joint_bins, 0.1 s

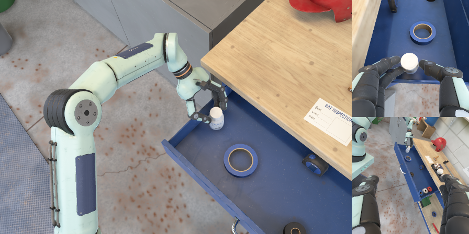R joints -2 10 8 88 7 93 -54, 544 -12 477, -3 81 -58, 88 30 37, 152, tips 0 -92 177, 15 90 178, -15 90 178. L joints 94 32 38 76 -14 80 -44, 404 762 93, 46 -39 -80, -65 -76 0, 41, tips 0 33 177, 15 -33 178, -15 -29 178. Torso joints 396. Camera 405 309 1078, -12 40 -91, 99 1 -12

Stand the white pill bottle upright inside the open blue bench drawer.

128 128 128 128 128 128 128 255 128 128 128 128 128 128 128 128 128 128 126 128 127 128 131 128 99 128 130 128 128 127 128 128 126 128 128
